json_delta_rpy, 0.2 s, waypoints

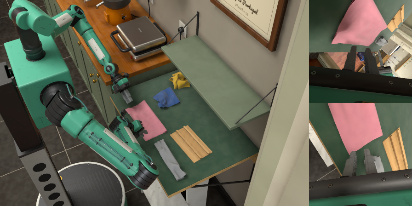R 424 -160 63, 63 9 -77, 77 -18 61, 17. L 450 85 77, 12 -78 -61, 44 -51 74, 18. Base. Camera 25 -1251 1504, 28 63 -72, 89 -45 -5

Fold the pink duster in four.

{"right": {"position": {"x": 0.8, "y": 0.3, "z": 1.2}, "rotation": {"roll": 1.2, "pitch": 1.7, "yaw": -4.0}, "grip": 0.18}, "left": {"position": {"x": 5.5, "y": -7.3, "z": 6.6}, "rotation": {"roll": -3.0, "pitch": 2.9, "yaw": 6.4}, "grip": 0.19}}
